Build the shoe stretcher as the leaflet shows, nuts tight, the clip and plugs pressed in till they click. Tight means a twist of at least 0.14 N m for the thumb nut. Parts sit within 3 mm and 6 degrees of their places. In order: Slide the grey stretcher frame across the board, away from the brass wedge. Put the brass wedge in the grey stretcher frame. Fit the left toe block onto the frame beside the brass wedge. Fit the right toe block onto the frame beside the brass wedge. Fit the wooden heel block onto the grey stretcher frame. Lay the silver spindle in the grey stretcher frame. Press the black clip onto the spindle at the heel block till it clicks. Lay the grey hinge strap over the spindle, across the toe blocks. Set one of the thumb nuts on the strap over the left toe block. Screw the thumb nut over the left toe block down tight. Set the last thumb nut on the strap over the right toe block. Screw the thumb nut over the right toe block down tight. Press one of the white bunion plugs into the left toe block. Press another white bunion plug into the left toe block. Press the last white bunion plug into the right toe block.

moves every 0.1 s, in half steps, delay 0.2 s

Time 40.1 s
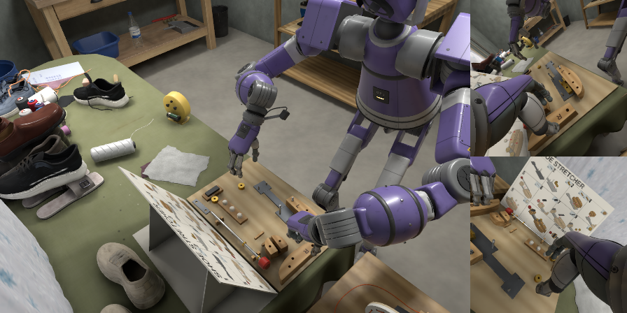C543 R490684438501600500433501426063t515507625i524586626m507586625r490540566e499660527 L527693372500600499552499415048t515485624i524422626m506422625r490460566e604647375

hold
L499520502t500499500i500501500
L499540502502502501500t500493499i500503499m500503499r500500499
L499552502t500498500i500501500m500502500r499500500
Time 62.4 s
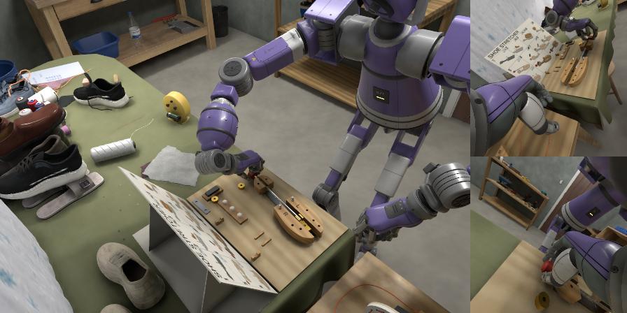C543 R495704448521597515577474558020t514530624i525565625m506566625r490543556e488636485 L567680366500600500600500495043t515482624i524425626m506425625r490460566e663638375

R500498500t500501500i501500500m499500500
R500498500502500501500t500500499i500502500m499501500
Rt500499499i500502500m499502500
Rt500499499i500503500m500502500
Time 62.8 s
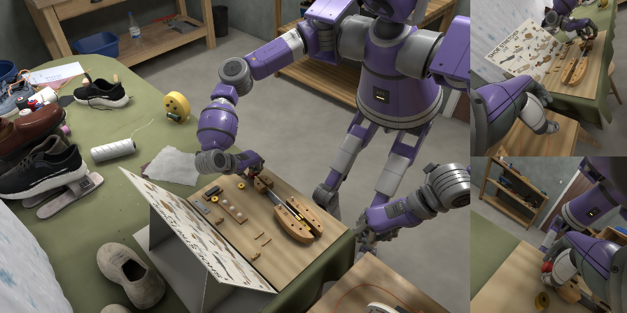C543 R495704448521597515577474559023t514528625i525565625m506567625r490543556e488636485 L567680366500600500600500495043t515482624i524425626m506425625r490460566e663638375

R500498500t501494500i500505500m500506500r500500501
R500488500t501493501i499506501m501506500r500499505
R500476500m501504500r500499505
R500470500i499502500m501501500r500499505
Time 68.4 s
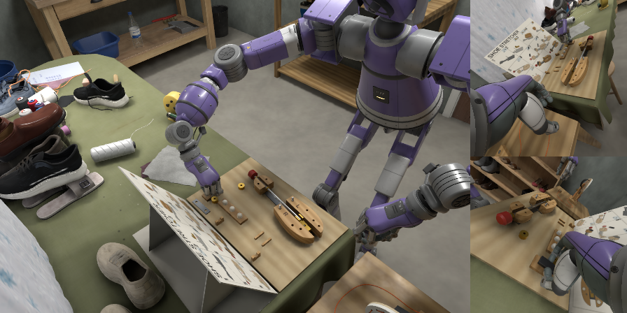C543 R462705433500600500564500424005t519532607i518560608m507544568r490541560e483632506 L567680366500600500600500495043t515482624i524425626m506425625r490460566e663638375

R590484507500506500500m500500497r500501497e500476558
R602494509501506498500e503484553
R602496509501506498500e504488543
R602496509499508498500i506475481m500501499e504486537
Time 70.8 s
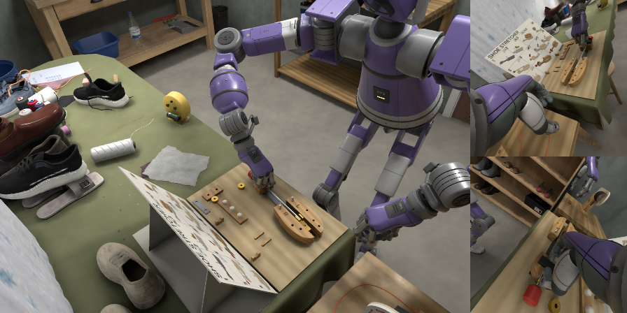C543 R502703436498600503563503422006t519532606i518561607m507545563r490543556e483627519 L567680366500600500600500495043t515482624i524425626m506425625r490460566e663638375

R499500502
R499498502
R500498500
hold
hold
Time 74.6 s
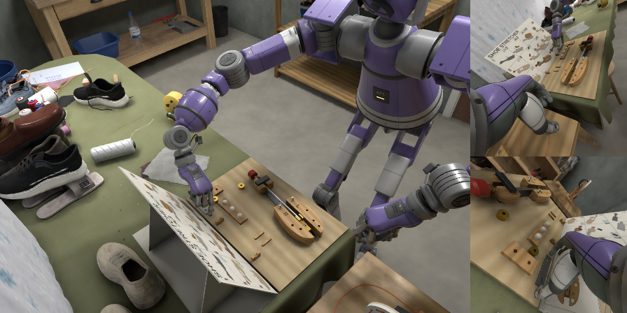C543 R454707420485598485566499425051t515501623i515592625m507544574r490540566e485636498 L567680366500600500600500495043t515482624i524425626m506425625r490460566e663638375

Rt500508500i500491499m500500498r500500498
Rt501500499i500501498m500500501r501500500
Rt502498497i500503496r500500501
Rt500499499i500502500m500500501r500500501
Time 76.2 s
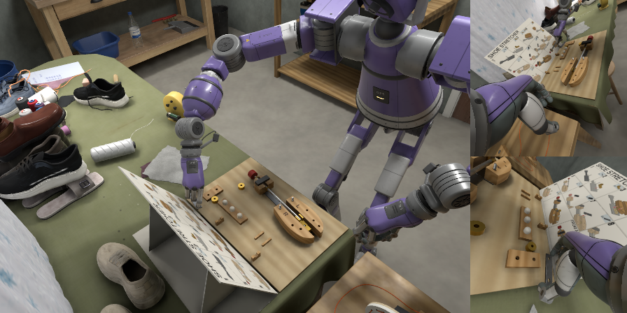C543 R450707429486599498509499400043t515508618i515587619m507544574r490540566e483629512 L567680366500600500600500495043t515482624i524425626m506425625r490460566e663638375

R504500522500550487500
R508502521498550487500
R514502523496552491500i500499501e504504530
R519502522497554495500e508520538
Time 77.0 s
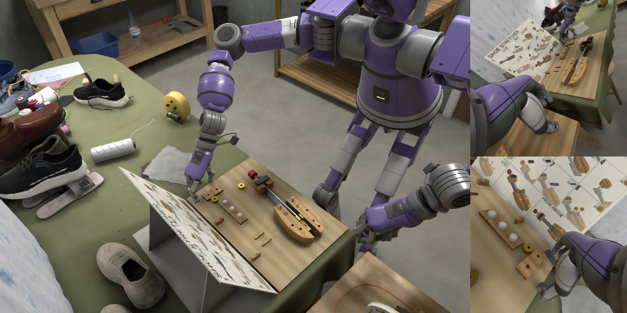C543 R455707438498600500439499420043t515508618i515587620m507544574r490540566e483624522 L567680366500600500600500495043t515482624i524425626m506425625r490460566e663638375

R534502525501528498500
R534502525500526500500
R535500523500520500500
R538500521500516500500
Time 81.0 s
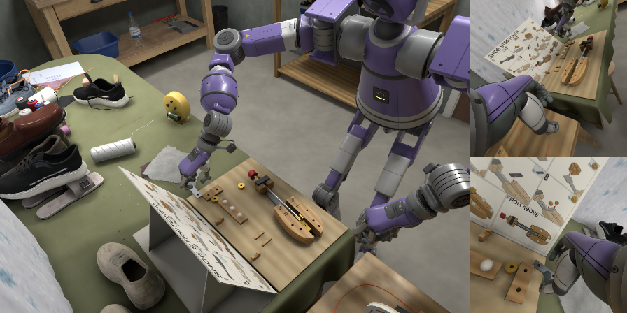C543 R449703435497600499414497449015t517525606i518566607m507544574r490540566e483627519 L567680366500600500600500495043t515482624i524425626m506425625r490460566e663639375

Ri499502501m500500501r500500501
R500500500
R500502500i500502500
R499512498501500498500i500501500
R499522498501500496500
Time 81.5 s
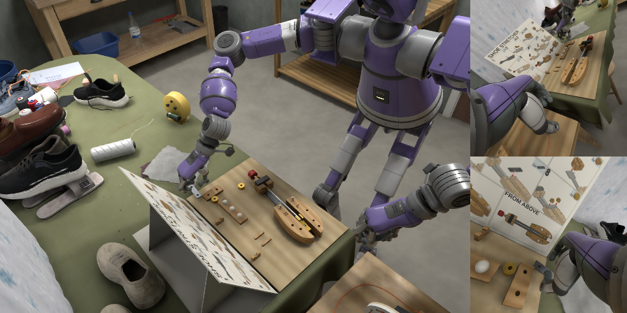C543 R448705435497600498414496449013t517527606i517566608m507543574r490540566e483628517 L567680366500600500600500495043t515482624i524425626m506425625r490460566e663639375

R499528498
R500528500t501502500i500497500
R500520500t501504500i501495500
R500510500
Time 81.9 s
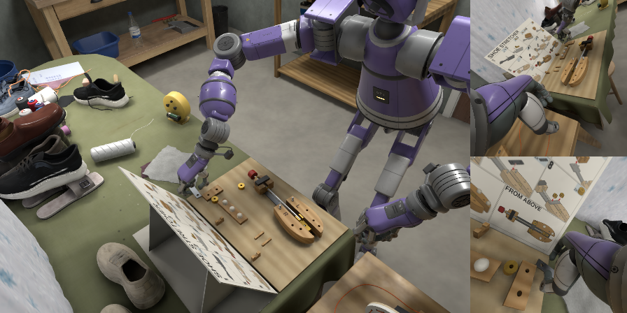C543 R448709434498600499414498449013t517527606i517567608m507544574r490540566e483630515 L567680366500600500600500495043t515482624i524425626m506425625r490460566e663639375

Rt500503500i500495500
Ri500495500
Rt500502500
Rt500499500i500499500
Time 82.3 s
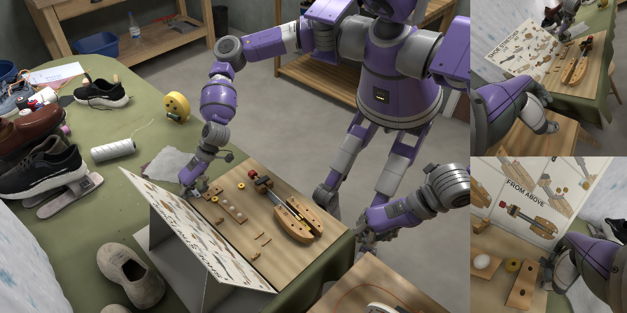C543 R448711434498600499414498449007t518531606i518562608m507544574r490540566e483631515 L567680366500600500600500495043t515482624i524425626m506425625r490460566e663639375

Rt500501499i500498499m500500499r500500498
Rt500502498m500500497r500500497
Rt501504499i501496499
Rm500500497r500500497
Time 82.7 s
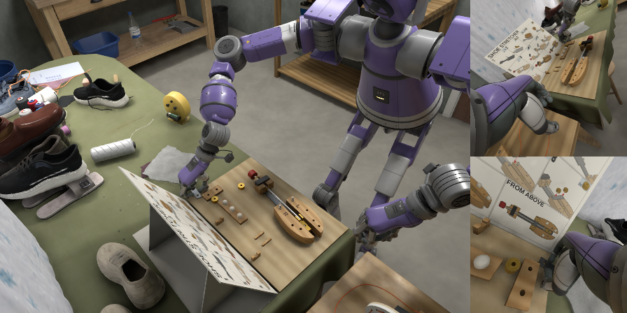C543 R448711434498600499414498449006t517531606i518560607m507544573r490540565e483631515 L567680366500600500600500495043t515482624i524425626m506425625r490460566e663639375

Ri501495498m500500497r500500497
Rt500504498i501494498m500500497
Rm500500497r500501497
hold
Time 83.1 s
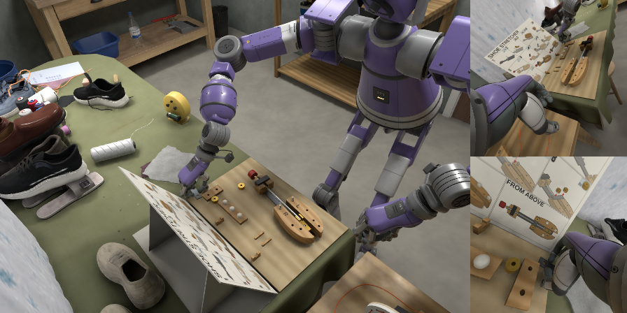C543 R448711434498600499414498449005t518532606i518560608m507544570r490540562e483631515 L567680366500600500600500495043t515482624i524425626m506425625r490460566e663639375

R500500500m500500497r500501497
R500484500
R504468499500498500500m500500497r500501498e496480505
R523456494500484500500
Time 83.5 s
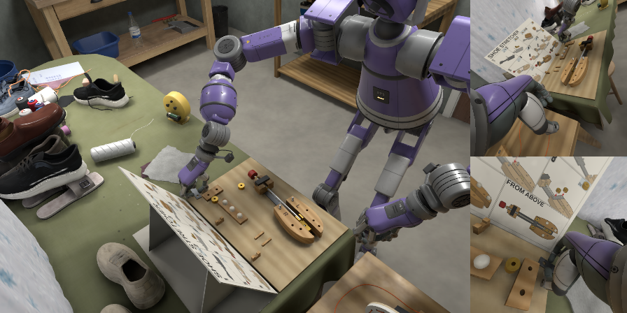C543 R448711434498600499414498449005t518532606i518560608m507544567r490541558e483631515 L567680366500600500600500495043t515482624i524425626m506425625r490460566e663639375

R548458487500470500500
R573470478500452500500m500501499r500501499
R591482472498442499500
R600488471499436498500
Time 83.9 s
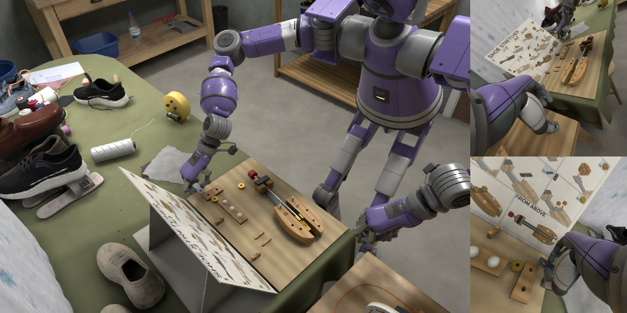C543 R453704433498600499420498441005t518532607i518560608m507544564r490542556e483627518 L567680366500600500600500495043t515482624i524425626m506425625r490460566e663638375

R603490470501434498500e497484497
R598490470501436498500e495482488
R603490468499434498500e494482477
R598490470499438498500e494482471
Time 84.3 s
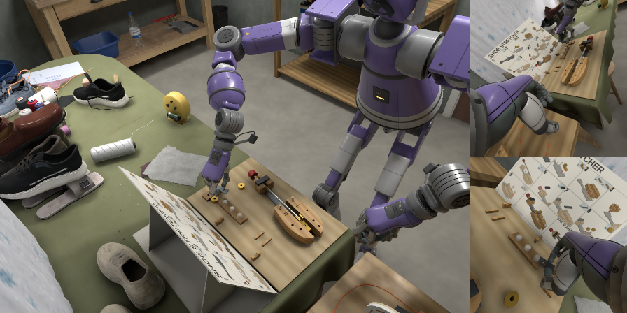C543 R475701427499600498458498409006t518532607i518560608m507545563r490543556e483624519 L567680366500600500600500495043t515482624i524425626m506425625r490460566e663639375

R598490470501438498500
R601490469501436498500
R603490470501434498500
R602490471501434498500
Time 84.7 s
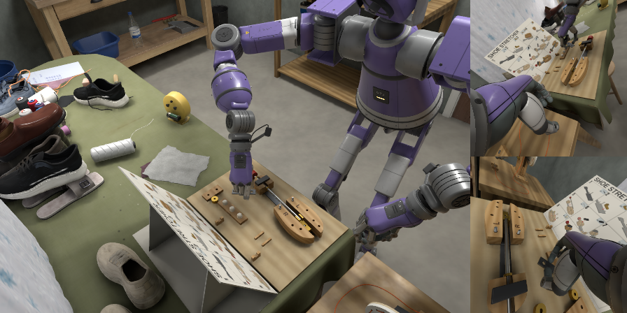C543 R493699421501600498495498400006t518532607i518560608m507545563r490543556e482621514 L567680366500600500600500495043t515482624i524425626m506425625r490460566e663639375

R598490472500438500500
R578500477500450500500
R557508483501464498500e506504452
R530508490501480498500e504504472
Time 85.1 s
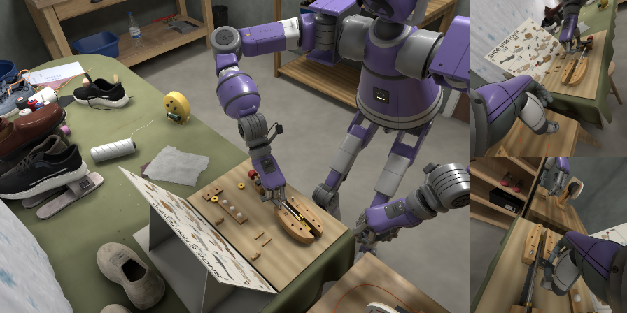C543 R516697414502600499544498410006t518532607i518560608m507545563r490543556e482619499 L567680366500600500600500495043t515482624i524425626m506425625r490460566e663639375

hold
hold
hold
R499502502496500501500
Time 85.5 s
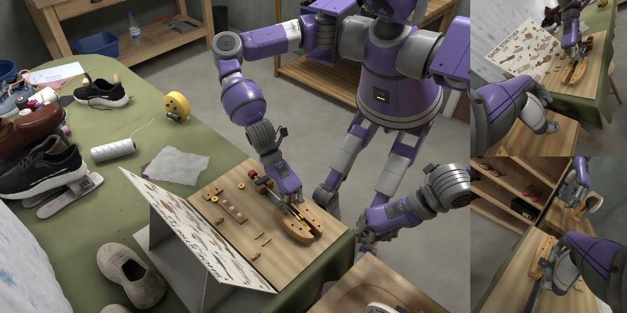C543 R521698413503600500555498417006t518532607i518560608m507545563r490543556e482619495 L566680366500600500600500495043t515482624i524425626m506425625r490460566e663639375

R499506502491498502500
R499514502
R500520500
R500524500
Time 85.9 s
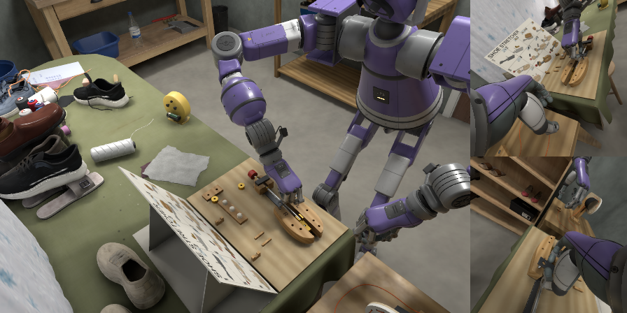C543 R521699413502600496556496417006t518532607i518560608m507545563r490543556e482621496 L567680366500600500600500495043t515482624i524425626m506425625r490460566e663639375

R498522499
R500514500
hold
hold
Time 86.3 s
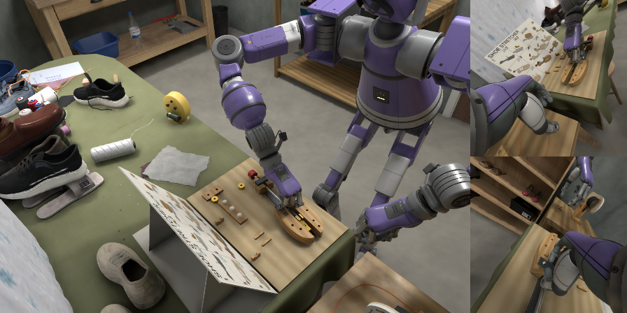C543 R521703413502600496556496417006t518532607i518560608m507545563r490543556e482623496 L567680366500600500600500495043t515482624i524425626m506425625r490460566e663639375

R500502500t500503499i500495498
R500500500t500501499i500498499
Rt500499500i500501500
R500500500t500498500
Rt500497500i500502500
R500498500t500497500i500503500
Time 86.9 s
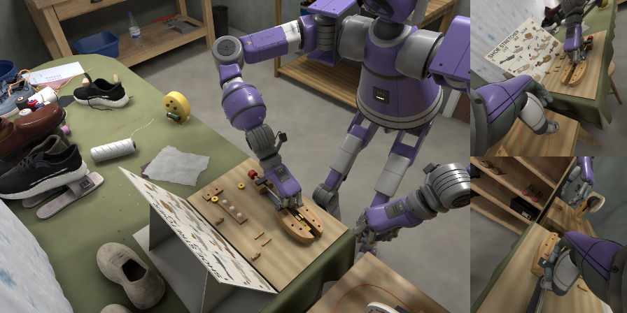C543 R521703413502600496556495417006t518532606i518561608m507545563r490543556e482623496 L567680366500600500600500495043t515482624i524425626m506425625r490460566e663639375

R500484500t499495501i499507500m500500502r500499502
R500470500t499496500m500499506r500499505
R500464500r500497506
R500468500m500500506r500498507
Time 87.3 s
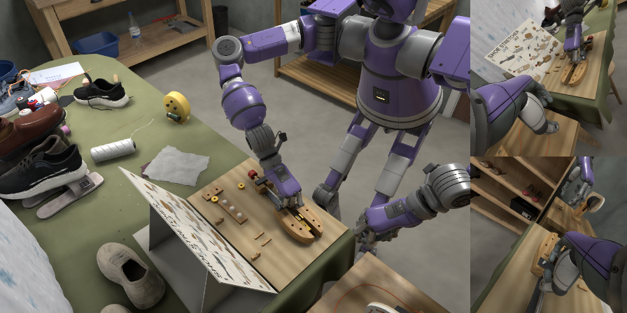C543 R521702413502600496556495417012t518528607i518565608m507545563r490543556e482623496 L567680366500600500600500495043t515482624i524425626m506425625r490460566e663639375

R500478500m500500506r500499505
hold
Rr500500502
Ri500500499
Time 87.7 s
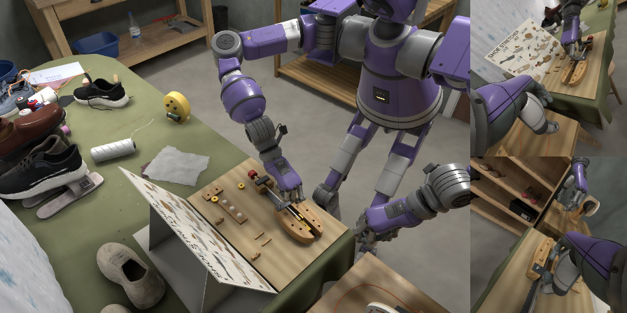C543 R521696413502600496556495417016t517525606i517568608m507544571r490540564e482620497 L567680366500600500600500495043t515482624i524425626m506425625r490460566e663639375

hold
Rt500498504i499504505m499500504
Rt501489513i500515515m499503522
Rt500475517i501529516m498525542
Rt499468512i504530510m499549544
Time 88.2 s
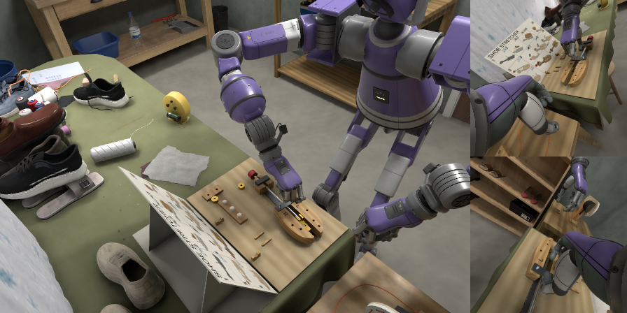C543 R521696413502600496556495417019t517524609i517571611m506543577r490540566e482620497 L567680366500600500600500495043t515482624i524425626m506425625r490460566e663639375

Rt499476504i506520502m499557527
Rt498488499i506508499m502536508
Rt498495499m502519501
Rm502507500
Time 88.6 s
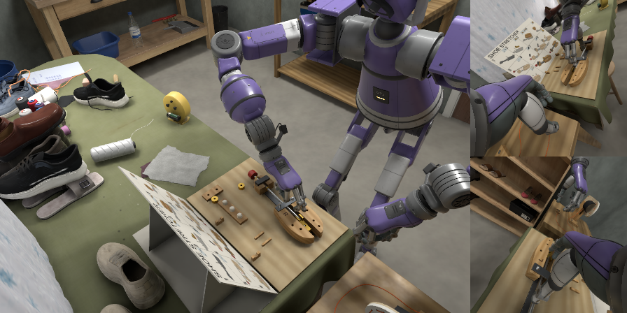C543 R521696413502600496556495417096t516490624i522605624m505600625r490540566e482620497 L567680366500600500600500495043t515482624i524425626m506425625r490460566e663639375

hold
Rt500499500 Lt500503501i500496501m500498501r500500501
Lt500512501i499486501m500490501r500501513
Lt500522500i498476500m499479501r499493537
Lt500525498i497476498m498474499r497456553
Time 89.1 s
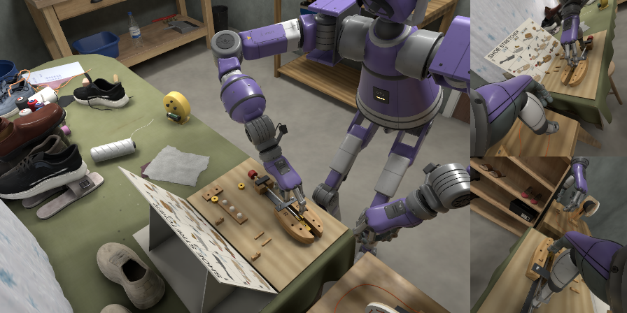C543 R521696413502600496556495417096t515488623i524601626m507606625r490540566e482620497 L567680366500600500600500495046t515484625i524422626m506424626r490460567e663639375

Lt501519497m498479498r498439541
Li499493498m499489499r499448517
Lr500473501
Lt500501500m500499500r500487498
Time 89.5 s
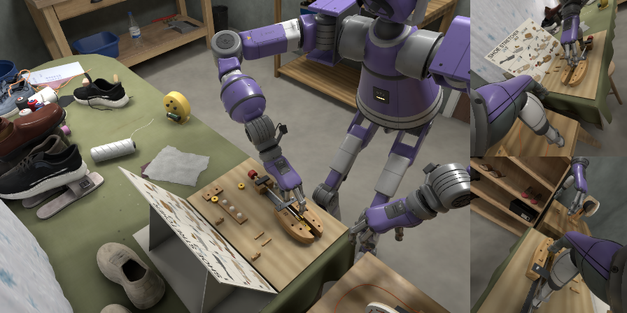C543 R521696413502600496556495417096t515488623i524601626m507606625r490540566e482620497 L567680366500600500600500495096t515509624i521397625m504398626r488424622e663639375

Rt500503501i500501500m500498500 Lt500492502i500502501m500502500r500498498
R500494500t500509502i500495500m500492500e500492500 Lt500489502i500505501m500505500
R498488501t500513502i500491500m500488500e499488504 Lt500491501r500504500
R482480513500502500500t500512500i500491499m500488500e497488524 Lt500495500i500506500m500505500r500505500
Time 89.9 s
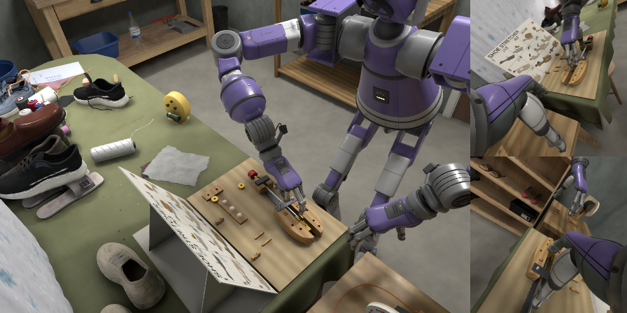C543 R521696413502600496556495417096t515488623i524601626m507606625r490540566e482620497 L567680366500600500600500495096t515511623i521395624m504394625r488396622e663639375

R460480530500506500500t500510499i500491499m500488500e495488546 Lt499496500i500505500m500505500r500505500
R437486544500508500500t500508500i500490500m500488500e496492565 Lt500496500i500505500m500505500r500505500
R424500555502510501500t500511500i500488500m500488500e499504575 Lt500496500i500505500m500505500r500505500
R419506556502510501500t500513500i500488500m500488500e503508574 Lt500496500i500505500m500505500r500505500
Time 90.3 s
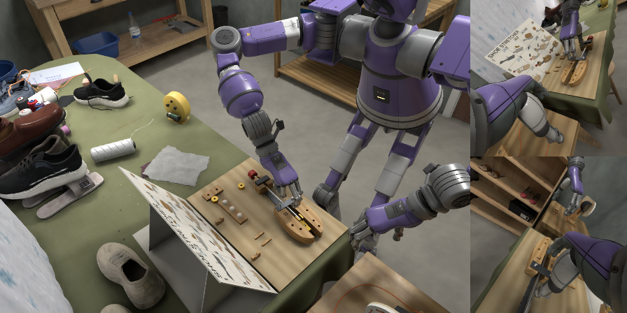C543 R517692415502600496554495416072t515503624i523590625m507592625r490540566e481617502 L567680366500600500600500495084t515501625i521403625m504401625r488402622e663638375

R416510559500510500500i500488500m500488500e506506571 Lt500496500i500505500m500505500r500505500
R419512558500510500500t500509500i500495500m500493500 Lt500496500i500505500m500505500r500505500
R419512558502512501500t500504500i500495500m500495500 Lt500496500i500505500m500505500r500505500
R434514547502510501500t500503500m500497500 Lt500496500i500505500m500505500r500505500
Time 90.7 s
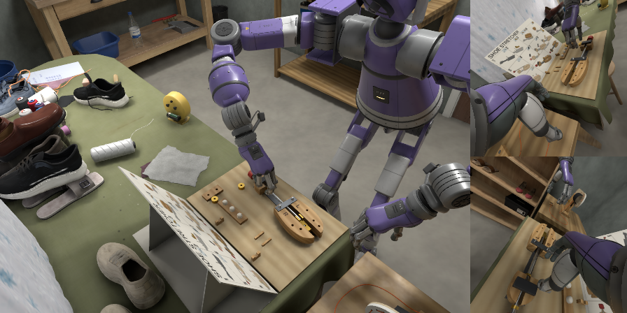C543 R501693427502600496548496413044t515517624i523575625m507576625r490540566e482618517 L567680366500600500600500495073t515496625i521409625m504407625r488408621e663638375

R448516537502506501500t500504500 Lt500496500i500505500m500505500r500505500
R469512520t500504499i500498499m500497499r500500499 Lt500496500i500505500m500505500r500505500
R488506507500502500500t500501500i500499500m500499500r501500500 Lt500496500i500505500m500505500r500505500
Rt500501500r500500501 Lt500496500i500505500m500505500r500505500
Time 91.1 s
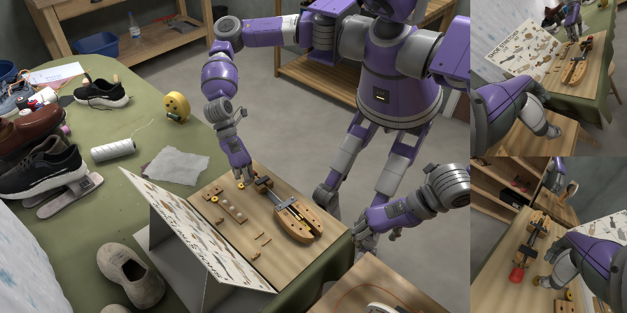C543 R487696437502600496542496409034t515522625i523570625m506571625r490540566e484620526 L567680366500600500600500495062t515491625i521415625m504413625r488414622e663638375

R500500500r500500501 Lt500496500i500505500m500505500r500505500
Lt500496500i500505500m500505500r500505500
Lt500496500i500505500m500505500r500505500
Lt500496500i500505500m500505500r500505500
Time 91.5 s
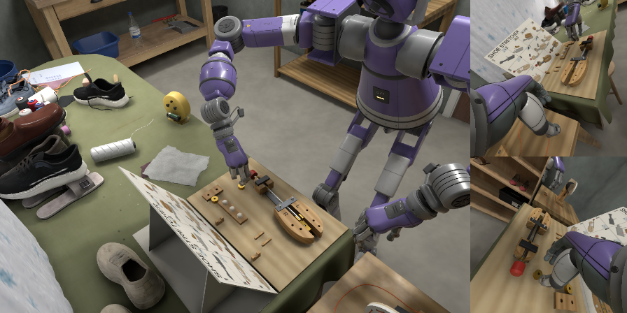C543 R486696438502600496542496409031t515524624i523569625m506570625r490540566e484620527 L567680366500600500600500495050t515486625i521422625m504420625r488421622e663638375

Lt500496500i500505500m500505500r500505500
Lt500496500i500505500m500505500r500505500
Lt500495500i500505500m500505500r500505500
R500504500 Lt500495500i500505500m500505500r500505500
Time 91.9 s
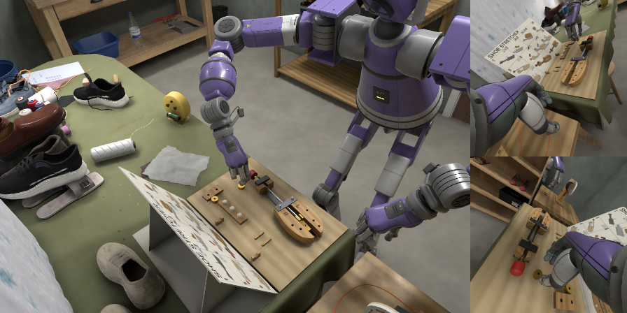C543 R486696438501600496542496409031t515524624i523569625m506570625r490540566e484620527 L567680366500600500600500495039t515481625i521429625m504427625r488428622e663638375

R502522499 Lt500495500i500505500m500505500r500505500
R502538499 Lt500495500i500505500m500505500r500505500
R501546498 Lt500495500i500505500m500505500r500505500
R500544500t500503500i500496500m500496500e498514485 Lt500495500i500505500m500505500r500505500
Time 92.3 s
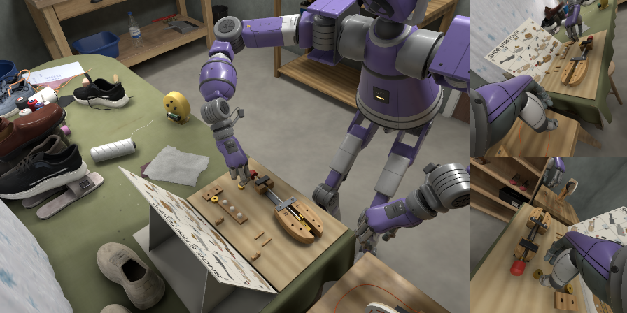C543 R486698438501600496542496409031t515524624i523569625m506570625r490540566e484621527 L567680366500600500600500495028t515476625i521434625m504432625r488433622e663638375

R500528500t500505500i500495500m500495500 Lt500495500i500505500m499505500r500505500
R500512500t500505500i500495500m500495500 Lt500495500i500505500m499505500r500505500
Rt500504500i500495500m500495500 Lt500495500i500505500m500506500r500505500
R499502502502498501500t500505500i500495500m500495500 Lt500495500i500505500m500506500r500505500
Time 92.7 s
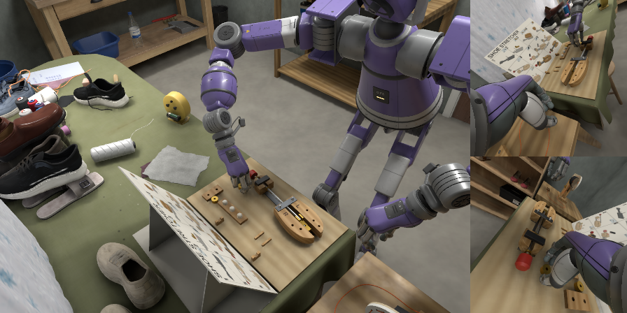C543 R486706438502600497542496409025t515526624i523566626m506567625r490540566e484624524 L566680366500600500600500495016t515470625i521440625m504438626r488439622e663638375

Rt500505500i500495500m500495500 Lt499494500i500506500m500506500r500505500
R500502500500500500500t500505500i500494500m500494500 Lt499494500i500505500m500506500r500505500
Rt500503499i500499499m500499499 Lt500494500
Rt501511496i499496498m499496497r500500498 Lm500501499
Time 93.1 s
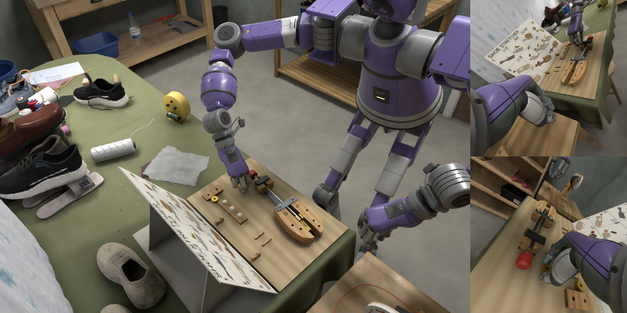C543 R486706438501600497542497409017t515529625i524561626m507561626r490540566e483624523 L567680366500600500600500495003t515464625i521446626m504446626r488446622e663638375

Rt502520494i499493497m499493496r500500497 Lt501492497i500505498m500503498
Rt502523492i498490497m499490496r500500497 Lt501487495i499508497m500504498
R501498498r500500497 L497500503t502482493i499511495m501505498
R501484498i498489496m500490496r500500497 L483504516508496502500t501490496i499507497m501502499
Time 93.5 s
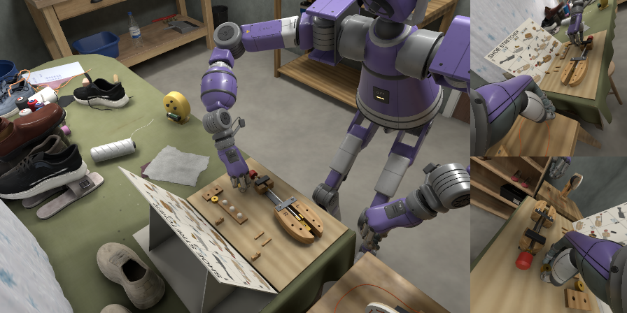C543 R486706438501600497542497409014t515531624i524560625m506560625r490540565e484624524 L567680366500600500600500495000t515459625i521449626m504450625r488449622e663638375

R500464500r500500497 L467508536517488505500t501497499i500503499m500499500
R500446500r500500497 L449512554525480507500t501498499i500502499
R502438499500496500500r500501497 L436514571531476509500t501498499e462538501
R515446490500476500500 L428514577534476512500m500501500
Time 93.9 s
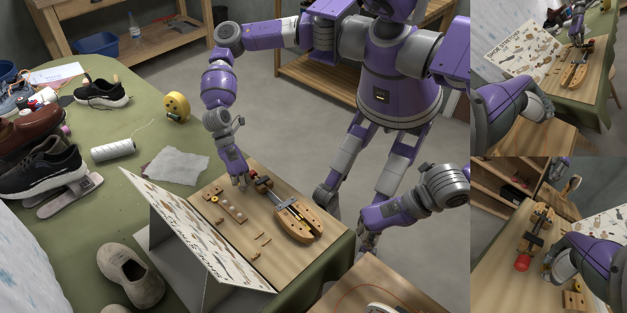C543 R486703438501600497542497409012t516533624i524560625m506560625r490540561e484623525 L563681369498600506600502499000t514457624i521449626m504451625r488449622e661641375

R528460481500452500500r500501498 L428514575533474514500
R543480475500432500500e487502436 L431518574533474516500
R548492470501420498500t501520493r500501498 L434522575532474518500
R553498468500414500500 L449536562525480516500t500497499
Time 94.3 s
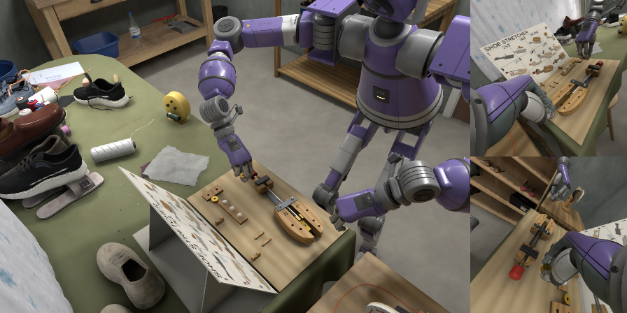C543 R489692436501600497556497417012t515532624i524559625m506560625r490541558e483620524 L549684385488595527598507517000t515458624i521448626m504450625r488449622e652650376

R553500468500416500500 L465548540516486511500
R553502468500416500500e505508391 L482548520
R551500467502416501500e513504391 L494536507
R554498466500414500500e521504385 L500528500
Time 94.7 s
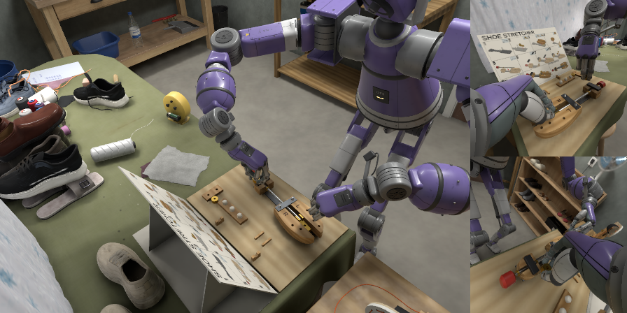C543 R499691430503600498593497462012t515532624i524559625m506560625r490542556e482622506 L537690398474587541594512533000t515458624i521448626m504451625r488449622e647662382

R553500468500416500500e529506392 L502522499500500500500
R553502468500416500500e538502392 L500520500
R553500470502418501500e544502398 L500518500
R553500468502416501500e552500401 L502520501
